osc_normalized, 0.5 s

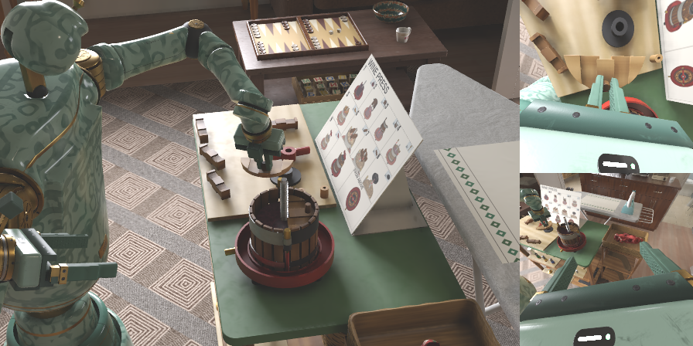R 298 -378 451, 77 51 -38, 61 -75 26, 110. L 483 294 139, 8 30 -95, 97 -24 0, 12. Base. Camera 636 -1128 1172, -9 80 -60, 100 10 -3

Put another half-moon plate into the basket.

[0.000, 0.000, 0.000, 0.000, 0.000, 0.000, -1.00, -0.050, -0.198, 0.363, 0.004, 0.005, -0.564, 1.00, 0.000, 0.000, 0.000]
